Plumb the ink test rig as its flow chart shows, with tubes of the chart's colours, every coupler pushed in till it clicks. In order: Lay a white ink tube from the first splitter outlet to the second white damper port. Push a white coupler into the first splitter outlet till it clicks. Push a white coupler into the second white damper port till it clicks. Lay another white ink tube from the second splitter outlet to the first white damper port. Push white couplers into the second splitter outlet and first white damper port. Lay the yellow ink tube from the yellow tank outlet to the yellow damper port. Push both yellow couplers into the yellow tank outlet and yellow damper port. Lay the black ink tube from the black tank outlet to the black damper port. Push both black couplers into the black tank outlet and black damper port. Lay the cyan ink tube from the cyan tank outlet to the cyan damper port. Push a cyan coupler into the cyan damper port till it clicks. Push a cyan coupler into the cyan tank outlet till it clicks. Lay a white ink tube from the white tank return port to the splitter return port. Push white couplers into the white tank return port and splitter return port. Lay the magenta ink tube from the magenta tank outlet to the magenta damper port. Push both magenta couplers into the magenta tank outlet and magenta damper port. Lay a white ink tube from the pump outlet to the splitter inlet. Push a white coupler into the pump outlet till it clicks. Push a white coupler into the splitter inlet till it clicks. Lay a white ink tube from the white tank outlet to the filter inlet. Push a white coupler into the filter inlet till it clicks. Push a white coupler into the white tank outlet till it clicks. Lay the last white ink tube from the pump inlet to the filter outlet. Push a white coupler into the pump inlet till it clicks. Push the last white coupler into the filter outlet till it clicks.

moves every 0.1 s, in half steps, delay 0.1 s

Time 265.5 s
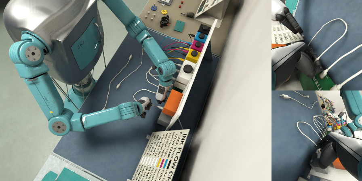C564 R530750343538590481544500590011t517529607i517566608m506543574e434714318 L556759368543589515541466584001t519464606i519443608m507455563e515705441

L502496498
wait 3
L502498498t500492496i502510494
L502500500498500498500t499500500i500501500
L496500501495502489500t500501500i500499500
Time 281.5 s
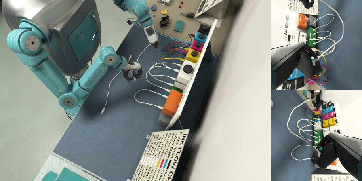C564 R514730378518591463591499542001t519535605i519557607m506545563e435725351 L543734439539589523468489594001t517465606i518442608m506455563e497722509

R542498478500462500500t501515492i503486490 L518498432504536501500t502493497i502508495
R544500478500462498500t502516491i504484489 L518498430504536501500i502509494
R544500478500462498500t502517490i504483488 L520498432504536501500t501490495i502511493
R544500478500462498500 L518500432504536501500t501488494i502513492
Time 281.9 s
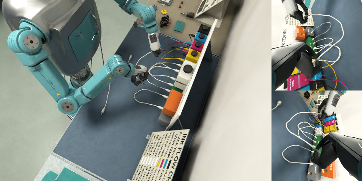C564 R523729373528591469576499566001t518535606i519557608m506545562e438719343 L547733425543589516493485599001t518465606i519443607m506455563e505719499

R546500476498462500500 L518500432504536501500t501486493i502514491
R550506473498464500500 L518500432504536501500t502485492i503516490
R555512471500464500500 L520500432504536501500t503483490i504517488
R561526470500474500500 L517500434504534501500
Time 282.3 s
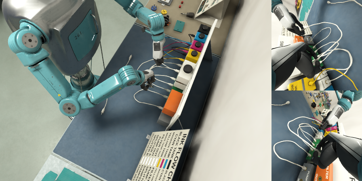C564 R534730368535591477555500584001t518535605i519556607m506545562e443712338 L551733410546588508519482596000t517464605i519443607m506455563e511714488

R563536469498486498500 L517498440504532501500i504517488
R556532474 L512498455502524500500
R543518480 L508500471502514500500
R524506489500500500500 L504500486500506500500
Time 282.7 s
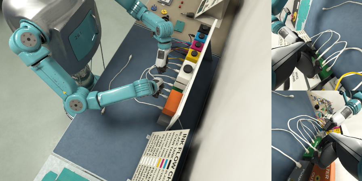C564 R546736362538591482544500590001t518535605i519556607m506545562e452707340 L555733397546589500540479589000t518464605i519443607m506455563e516708477

Rt502515492i504485489 Lt501487494i503514491m500500499
R500500498t501511495i503488492m500500499 Lt501491496i502511493m500499498
Rt501507497i502492495 L500500502500500500500t501494498i502508495
Lm500499500
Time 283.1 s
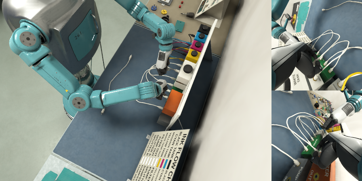C564 R550737361538591482543500590001t518535606i519557607m506545562e454705342 L555733395546589499543479588001t518464606i518443607m506455562e516707475

Lm500500501
Rt500507497m500500501
hold
hold
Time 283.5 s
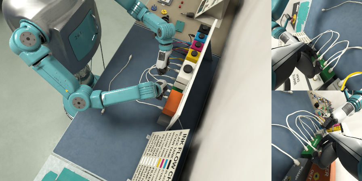C564 R550737361538591482544500590001t518535606i520557608m506545562e454705342 L555733395546589499543479588002t518465606i520443607m506454562e516707475

hold
R504500499
R510500497
R510500497
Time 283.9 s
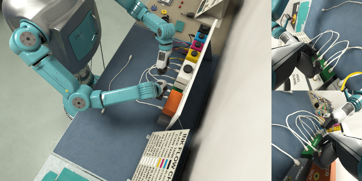C564 R550737360538591482544500590001t518535606i520557608m506545563e454705342 L555733395546589499543479588002t518465606i520443607m506454562e516707475

R508500499
R507500497
R507500497
hold
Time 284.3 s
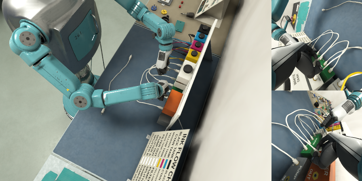C564 R551737360538591482544500590001t518535606i520557607m506545563e456704342 L555733395546589499543479588002t518465606i520443607m506454562e516707475

Rt501509496i501490494
R502498498t501511495i502489493
Rt501513493i502487491
Rt501515493i503485490
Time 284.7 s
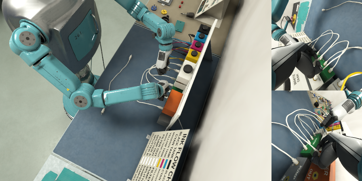C564 R552737360538591482543500590001t519535606i519556607m506545563e456703343 L555733396546589499543479588002t518465606i520443607m506454562e516707475

Rt502517491i504484488
Ri503483488
hold
hold
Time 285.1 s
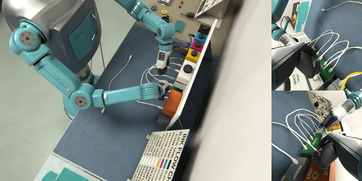C564 R552737360538591482543500590001t519535606i519556607m506545563e456703343 L555733396546589499543479588002t518465606i520443607m506454562e516707475

hold
R505494493
R510490489
R512486486500500500500
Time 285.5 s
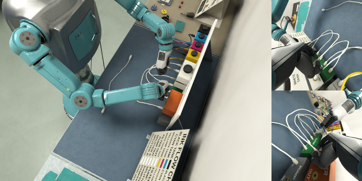C564 R552737360538591482543500590001t519535606i519557607m506545563e456703343 L555733396546589499543479588002t518465606i520443607m506454562e516707475

R514486484
hold
hold
R505492491
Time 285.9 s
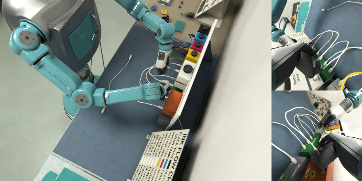C564 R553736359537591482543500590000t521536606i519557608m506545563e458701343 L555733396546589499543479588002t518465606i520443607m506454562e516707475

R501492494
Rt498516491i504482486
hold
hold
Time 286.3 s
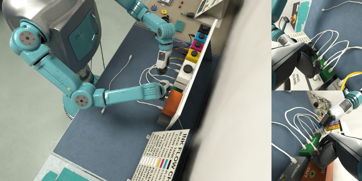C564 R553735359538591482543500590001t521536606i519557608m506545563e457702343 L555733396546589499543479588002t518465606i520443607m506454562e516707475

hold
hold
R503494494t499515492
R503498496t499508496i502491494
R502500498t500499500i500499500
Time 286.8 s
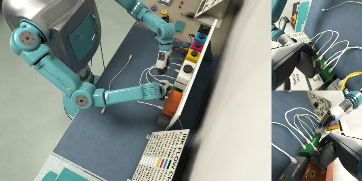C564 R553735359537591482543500590001t520536606i518557608m506545563e457702343 L555733396546589499543479588002t518465606i520443607m506454562e516707475

R496500501497502493500i500501500
R489502505493502489500t500498500i499502500
R483504508494500487500t500498500i500502500
R480502509494500487500t500497500i500503499
